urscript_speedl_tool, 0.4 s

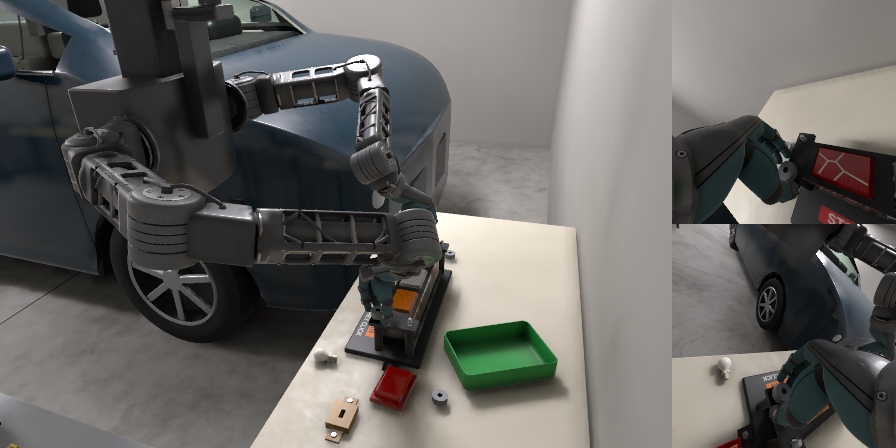R 47 555 730, 2 100 -1, -38 2 93, 34, tips 15 22 124, 24 72 126, 6 72 125, -10 42 61. L 158 551 1011, 0 100 1, -90 0 -44, 35, tips 16 -21 124, 24 -71 126, 6 -71 125, -10 -41 61. Base. Camera 1517, -3 45 89, 100 6 0

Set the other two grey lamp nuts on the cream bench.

speedl(in_tool([-0.001, -0.003, -0.002, 0.01, 0.00, 1.88]), a=5) # right
rq_move(163) # right
set_thumb([0.000, 0.000, 0.000]) # right
set_index([0.000, 0.000, 0.000]) # right
set_middle([0.000, 0.000, 0.000]) # right
set_ring([0.000, -0.003, 0.010]) # right
speedl(in_tool([-0.001, 0.000, 0.001, 0.00, 0.00, 1.96]), a=5) # left
rq_move(163) # left
set_thumb([0.000, 0.000, 0.000]) # left
set_index([0.000, 0.000, 0.000]) # left
set_middle([0.000, 0.000, 0.000]) # left
set_ring([0.000, 0.000, 0.007]) # left
set_base([0.000, 0.000, 0.000])
